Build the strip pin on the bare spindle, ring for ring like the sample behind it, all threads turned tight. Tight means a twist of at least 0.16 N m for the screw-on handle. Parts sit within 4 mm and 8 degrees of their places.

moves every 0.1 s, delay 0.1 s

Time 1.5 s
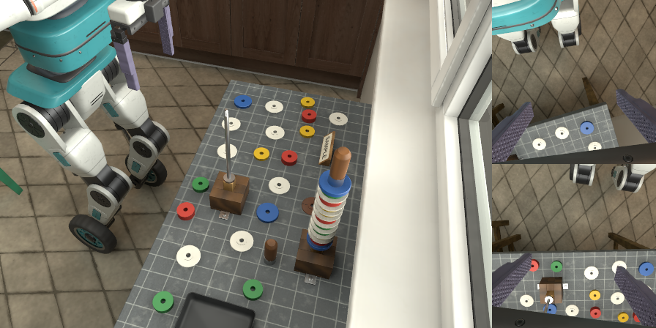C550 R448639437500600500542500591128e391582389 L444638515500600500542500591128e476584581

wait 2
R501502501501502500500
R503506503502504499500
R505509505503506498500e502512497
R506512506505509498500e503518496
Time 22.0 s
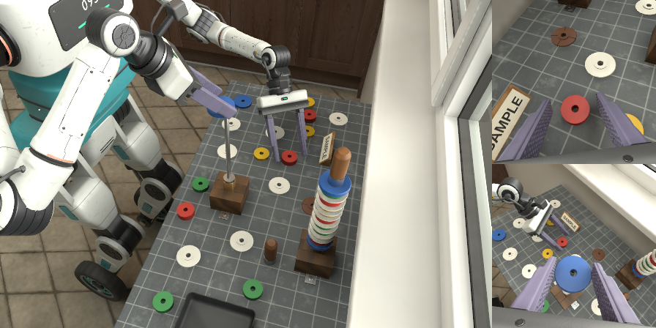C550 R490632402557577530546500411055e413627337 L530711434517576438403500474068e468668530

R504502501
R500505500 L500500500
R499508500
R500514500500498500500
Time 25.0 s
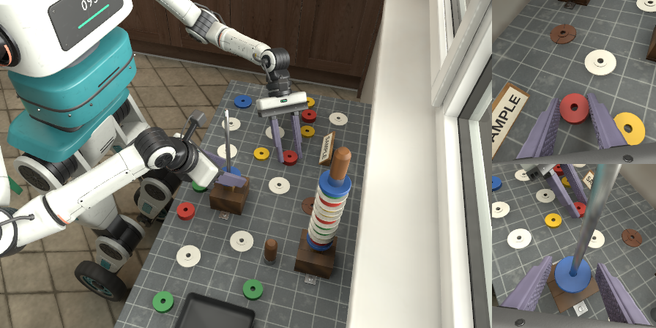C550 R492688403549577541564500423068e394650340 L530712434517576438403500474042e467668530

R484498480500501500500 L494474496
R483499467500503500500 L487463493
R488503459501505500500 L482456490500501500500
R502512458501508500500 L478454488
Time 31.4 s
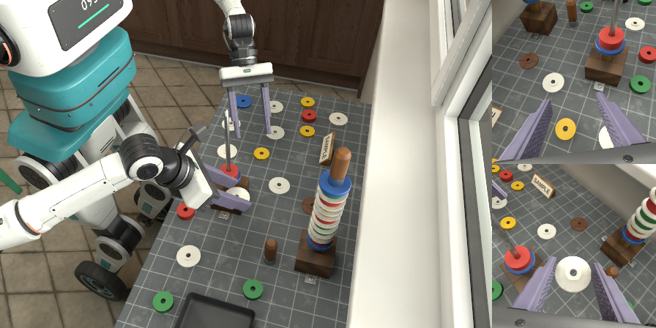C550 R496672378558577528543500410054e390641333 L506689436512577437402500481068e478644551

R496452509 L529512540
R496452511501499501500 L530512539500499500500
R496453513 L530512539500498500500
R496456516500499500500 L530511540
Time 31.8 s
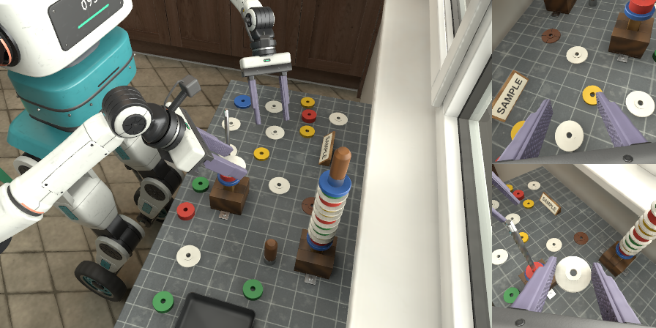C550 R494650382558577528544500410054e397634332 L519694454513576437402500479068e473637561

R495459522 L530511540501499500500
R495469529 L530511539501498500500
R495484535500499500500 L530511539
R496495533 L529511539500499500500
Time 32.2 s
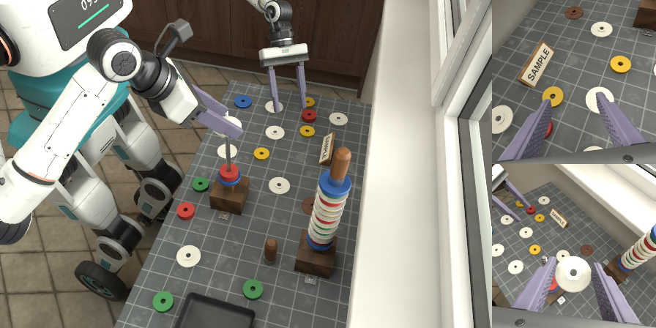C550 R492633392557577529545500411054e407626333 L533699471515577438403499476068e471634566

R497501525 L528510538500498499500
R499503514 L524509533
L518507524
R500501501 L511504514
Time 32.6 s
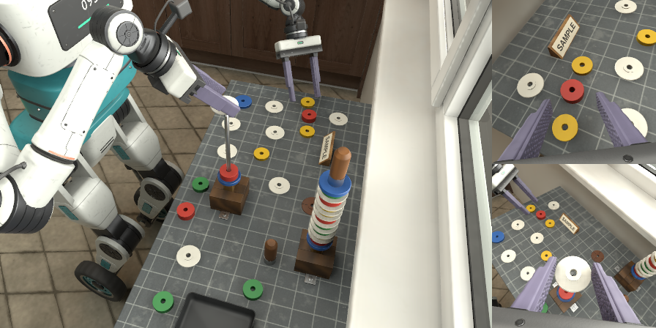C550 R491632403557577529546500411054e413625337 L546703488517576438403500474068e470635565

L505502506
hold
hold
R500500499
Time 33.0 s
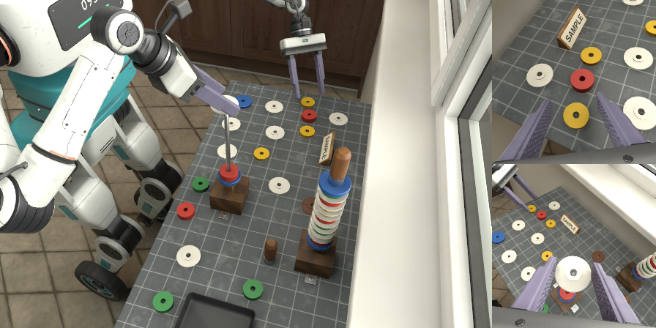C550 R491632403557577529546500411054e414625337 L549704492517576438403500474068e471635564

hold
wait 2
R500500499
hold
hold
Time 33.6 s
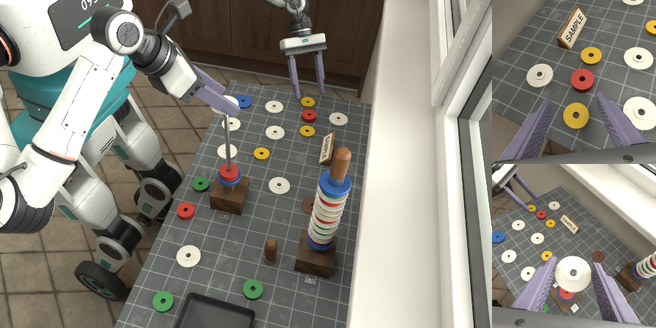C550 R491632403557577529546500411054e413625337 L549704491517577438403500474068e471635564

hold
R501501501 L500508501
R502503502 L500515502
R502506501 L500517502
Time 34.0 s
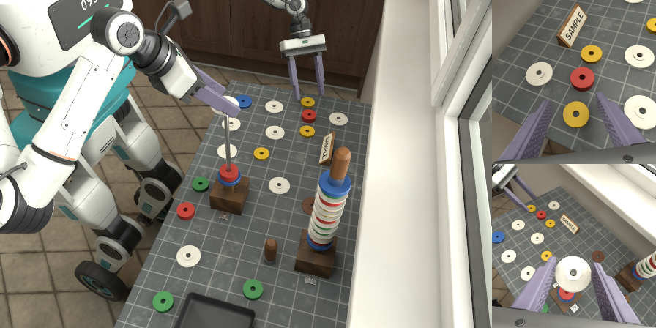C550 R491633403557577529546500411054e413625337 L549707492517577438403500474068e471636564

R501509500 L500514501
R500513500500498500500
R500518501500496500500 L499502500
R500528500500495500500 L500500500
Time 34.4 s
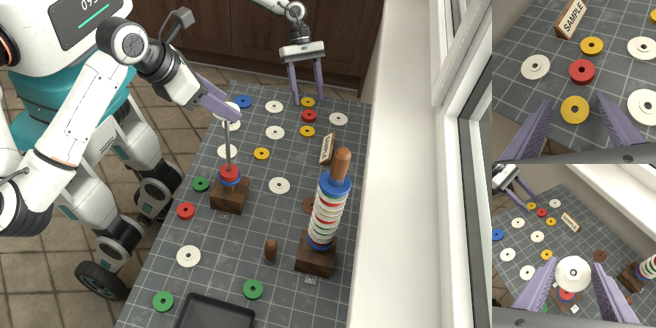C550 R492638403556577530548500412054e412627337 L549711492517576438403500474068e471639563

R500538500500494500500
R499543500500494500500
R499545500500494500500
R500546501500493500500
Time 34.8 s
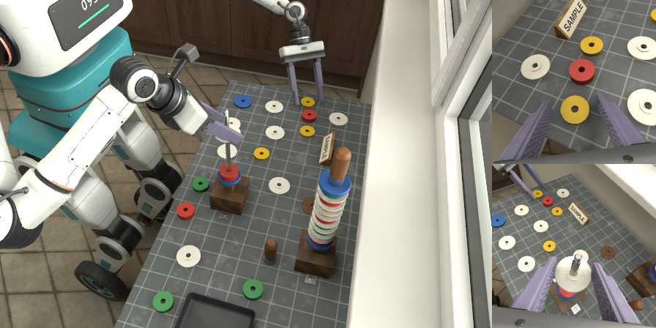C550 R492655403553577535555500417054e405635336 L549711492517577438403500474068e471639563

R500545500500493500500
R499543500500494500500
R500539500500494499500
R500530500500495500500
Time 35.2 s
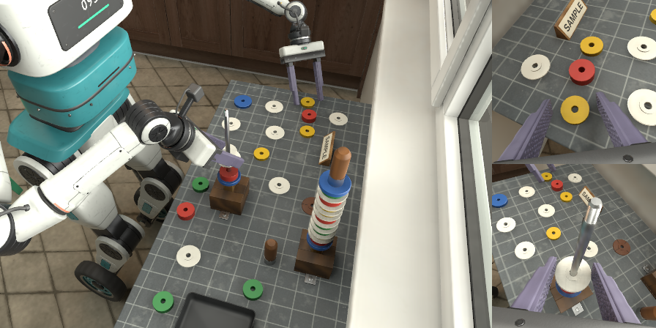C550 R491675404549577541564500423054e398644337 L549711492517577438403500474068e471639563

R500519500500496500500
R499509500
R499503500
R500500500
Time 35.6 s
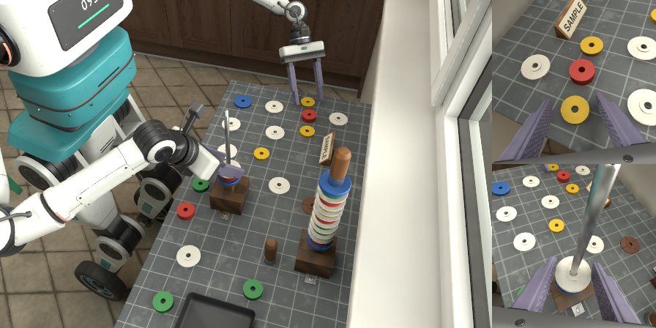C550 R491682403548576543568500426054e396647338 L549711492517577438403500474068e471639563

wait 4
R500499501
hold
hold
hold
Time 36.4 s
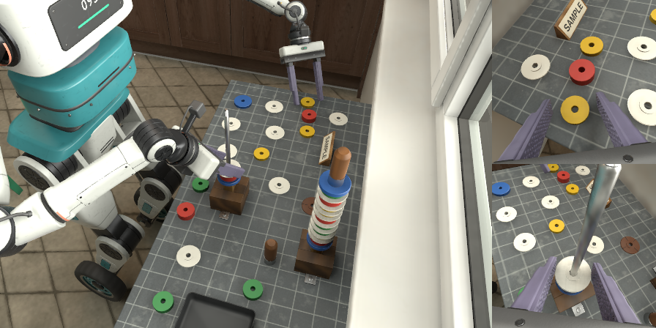C550 R491682404548577543567500426054e396647338 L549711492517577438403500474068e471639563

R500500500500500500513 L500500500500499500460
L500500500500499500460
L500500500500500500460
L500500500
L500500500500500500460
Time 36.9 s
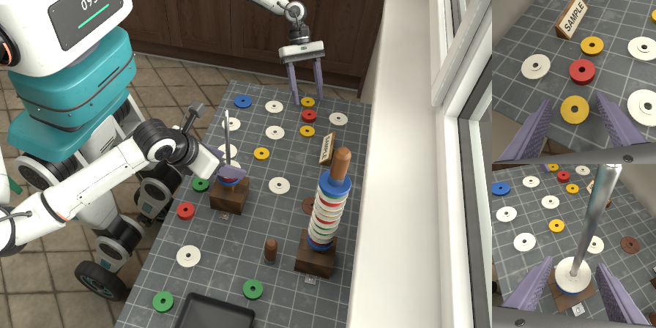C550 R491682404548577543567500426067e396647338 L549711492517577438404500473062e471638563

L500500500500500500460
L500500500500500500490
L500500500500500500490
R496500494 L498494497500500500490
R489498483 L496483493
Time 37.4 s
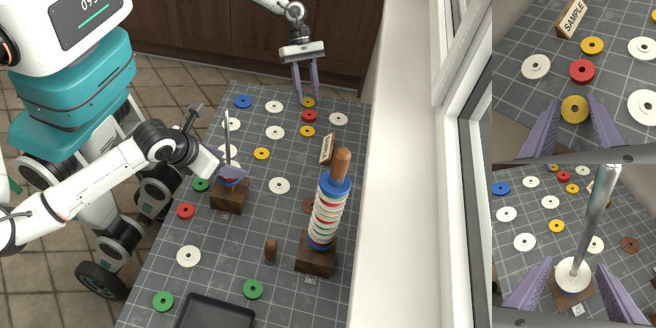C550 R491682404548577543567500426067e396647338 L549711492517577438404500473041e471638563

R488498470500499500500 L492472486
R493500457500498500500 L486465477500501500500
R501504451500498500500 L481464471500501501500
R510510450500498500500 L479465468
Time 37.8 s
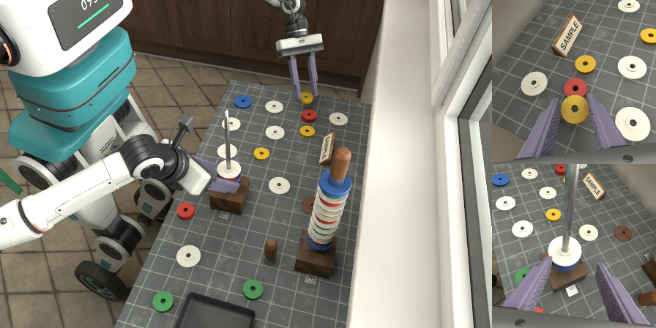C550 R487681391547577544568500427067e387643333 L545700486517577438404501474041e470633566

R515516452 L479467466
R518521455500499500500 L479468465
R520525457 L478469465
R520526458 L477469464499501500500
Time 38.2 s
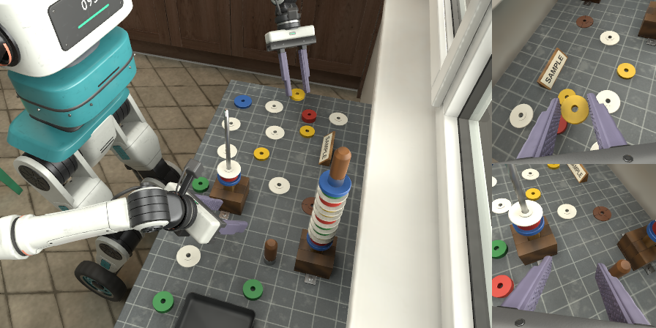C550 R493688370546576545570500429067e387642333 L535685471517577438404500474041e472629567

R520526459499500500500 L477469464
R520525458 L478470464500501501500
R518521463499500500500 L478470464
R513516472 L478469464500501500500
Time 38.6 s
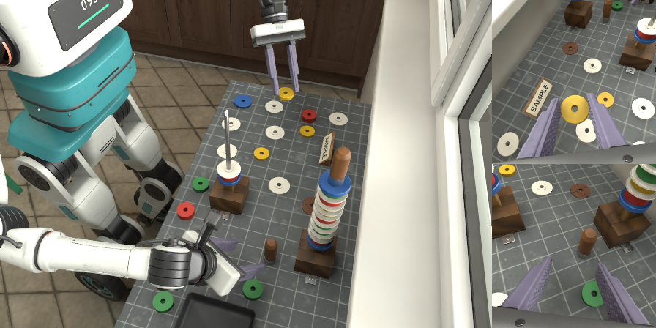C550 R502699351545576546571501430067e398644337 L525671455516577438403500475041e477630561

R508510483 L478467466
L479466467
R501501498 L479466467499501500500
L478466467
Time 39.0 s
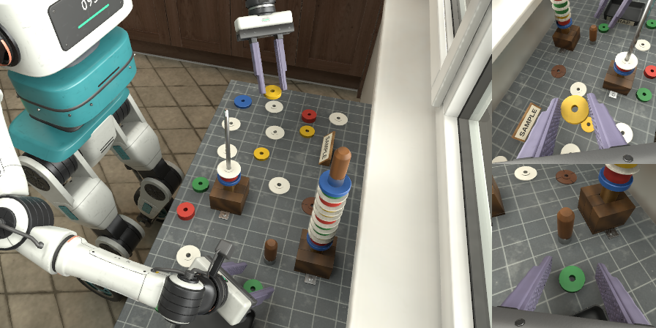C550 R505704343545576546571500430067e406643340 L515657440516577438403500475041e486631549

L478466467
L479467466
L478470464500501501500
L477473462
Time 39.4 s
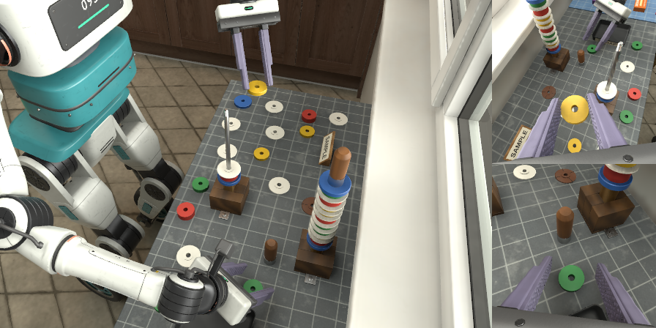C550 R505704343545577545571500429067e406643340 L505641425516577438403500476041e495628532

L476478461
L476485461
L480493466
L486499475
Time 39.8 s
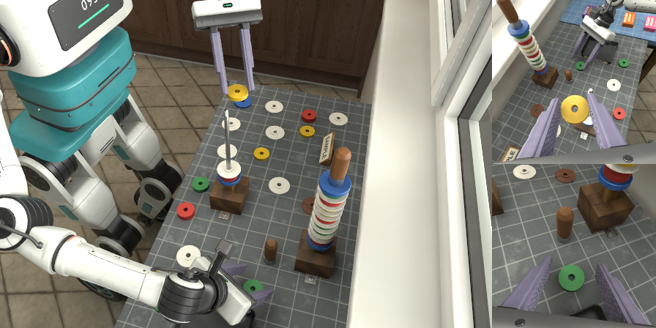C550 R505704343545577545571500429067e406643340 L494632408514577438403499477041e500621511

L492501486
L497501495
hold
hold
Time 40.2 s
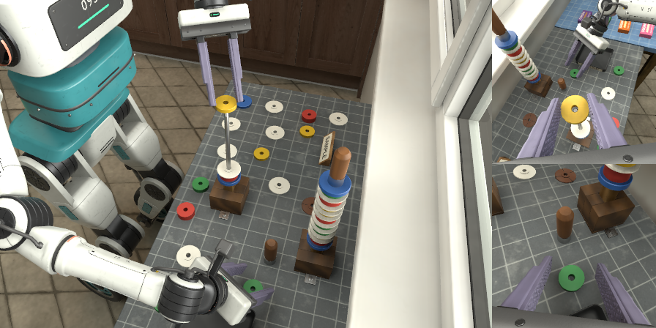C550 R505704343545577545571500429067e406643340 L490632400515577438403499477041e500620503

hold
L500502499
L500504499
L500506499
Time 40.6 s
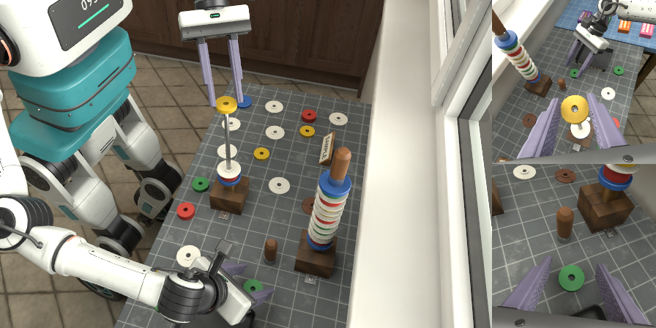C550 R505704343545577545571500429067e406643340 L490632400514577437403499477041e499620503

L500509500500501500500
L500515500500503499500
L500523500500506500500
L499536500500508500500
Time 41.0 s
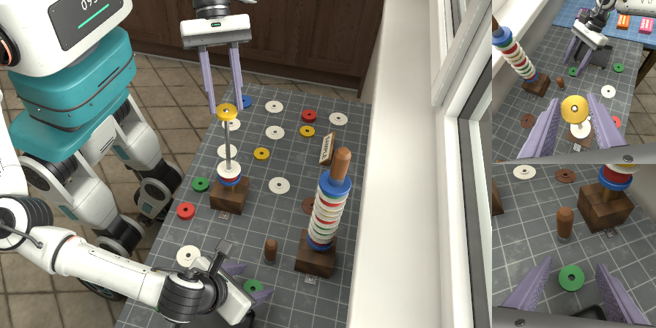C550 R505704343545577545571500429067e406643340 L490638400513577437402500480041e499623505

L499547500500508500500
L499551500500508500500
L499552500500508500500
L500551501500508500500
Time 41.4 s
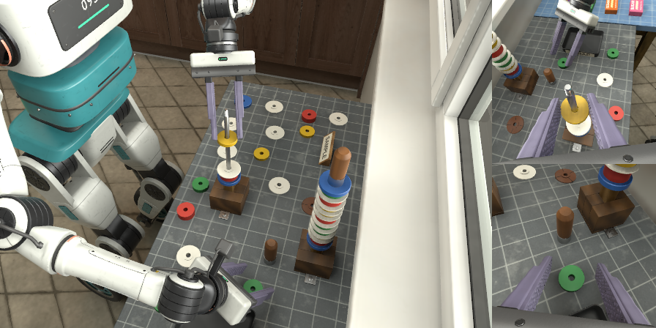C550 R505704343545577545571500429067e406643340 L490659400504577436400500493041e496634511

L500548500500508500500
L499538500500507500500
L499525500500506500500
L500512501
